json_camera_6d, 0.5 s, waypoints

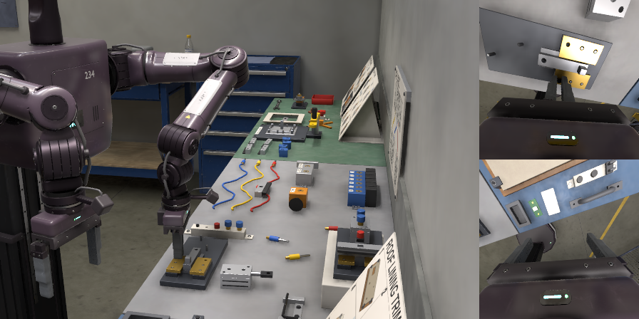R -287 194 971, 0 95 31, -43 28 -86, 110. L -149 227 1390, 1 95 31, -7 31 -95, 8. Base. Camera 694, -1 -95 -31
{"right": {"position": [-0.287, 0.194, 0.971], "rotation": [0.902, 0.131, -0.411, -0.431, 0.283, -0.857], "gripper": 0.110}, "left": {"position": [-0.149, 0.227, 1.390], "rotation": [0.998, 0.015, -0.065, -0.066, 0.309, -0.949], "gripper": 0.008}, "base": [0.000, 0.000, 0.000]}

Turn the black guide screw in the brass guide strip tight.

{"right": {"position": [-0.287, 0.194, 0.972], "rotation": [0.902, 0.131, -0.411, -0.432, 0.281, -0.857], "gripper": 0.110}, "left": {"position": [-0.150, 0.227, 1.391], "rotation": [0.386, 0.282, -0.878, -0.922, 0.123, -0.366], "gripper": 0.000}, "base": [0.000, 0.000, 0.000]}
